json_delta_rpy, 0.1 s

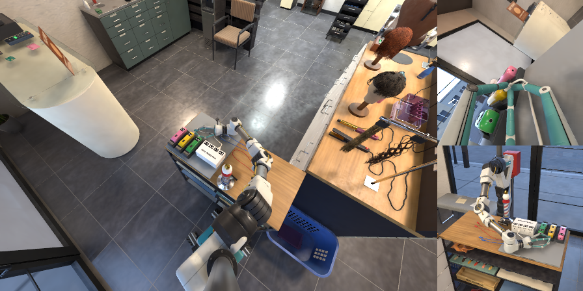R 671 -379 50, 63 78 -3, 2 -5 -100, 4, tips 0 -10 199, 3 6 197, -6 5 198. Base. Head -42 60. Camera 49 -56 1027, 37 -33 -87, -67 -74 0

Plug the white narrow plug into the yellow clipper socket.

{"arm": {"position": {"x": -0.4, "y": 1.0, "z": -0.1}, "grip": 0.01}}
